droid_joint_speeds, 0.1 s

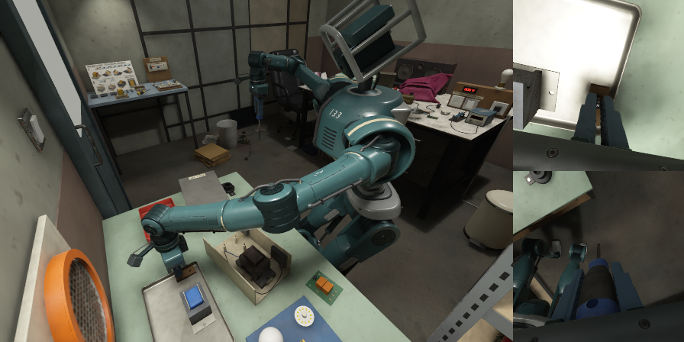R joints 120 60 -95 116 -67 102 -143, 369 -249 297, 0 1 -100, 36 -93 -1, 32. L joints 87 38 -108 51 -80 74 47, 590 363 39, -1 1 -100, 57 -82 -1, 7. Torso joints 375. Base. Camera 321 762 662, 6 -83 -56, -100 -5 -3

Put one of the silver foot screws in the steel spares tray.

[0.00, 0.00, 0.00, 0.00, 0.00, 0.00, 0.00, 1.00, -0.05, -0.03, 0.00, -0.05, 0.00, -0.03, -0.02, 1.00, 0.000, 0.000, 0.000, 0.00]
